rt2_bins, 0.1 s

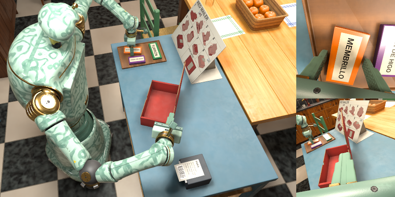R 598 -191 272, 15 95 -27, 99 -16 0, 0. L 346 434 24, -1 -1 -100, 6 -100 1, 69. Base. Camera 558 -774 1213, -6 58 -82, 100 9 -1

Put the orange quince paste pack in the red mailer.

0 128 128 128 128 128 128 255 128 128 128 128 128 128 201 128 128 128
